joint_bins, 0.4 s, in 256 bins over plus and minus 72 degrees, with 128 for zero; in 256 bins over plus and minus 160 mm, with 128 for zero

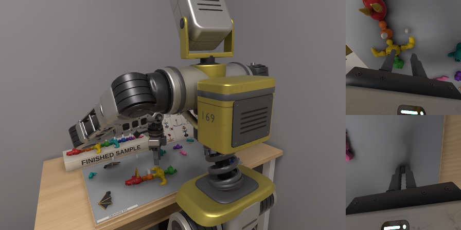R joints 79 58 -119 115 -115 58 -114, 333 -254 27, 0 1 -100, -1 -100 -1, 12. L joints 56 24 -84 110 -121 93 137, 334 43 77, 0 1 -100, 80 -59 0, 39. Torso joints 432. Base. Camera -405 377 516, 83 -48 -27, -51 -86 -4

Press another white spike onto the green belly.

132 126 131 136 130 136 135 0 139 134 123 117 138 117 49 90 128 128 128 128
